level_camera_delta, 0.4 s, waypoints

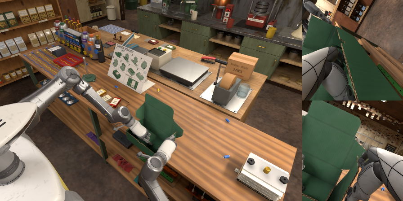R 91 822 576, 16 83 53, 59 -51 63, 29, tips 15 19 122, 17 83 123, 6 47 80, -11 43 71. L -38 923 705, 28 91 29, -74 1 67, 73, tips 9 10 132, 16 -113 134, 7 -47 80, -11 -44 72. Base. Camera 935, 0 65 76, 100 0 0

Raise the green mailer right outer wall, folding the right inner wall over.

R481529524500469483501t500500500i500500501m500500500r500500500 L498515500499501502485t501497501i507498499m500500500r500500500
